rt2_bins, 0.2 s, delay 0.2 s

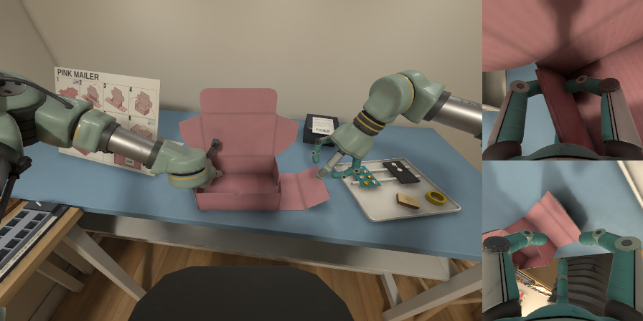R 499 -225 92, 1 37 -93, -94 -32 -14, 54, tips 0 -35 136, 31 18 137, -30 17 136. L 560 119 17, 65 4 -76, 1 -100 -5, 3, tips 0 11 131, 5 -7 131, -6 -7 131. Base. Head 0 41. Camera 109 -1 477, 75 0 -66, 0 -100 0

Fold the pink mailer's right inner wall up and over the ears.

0 128 128 127 128 128 130 157 128 128 128 128 128 128 128 128 128 128 128 128 128 128 128 248 128 128 128 128 128 128 128 128 128 128 128 128 128 128
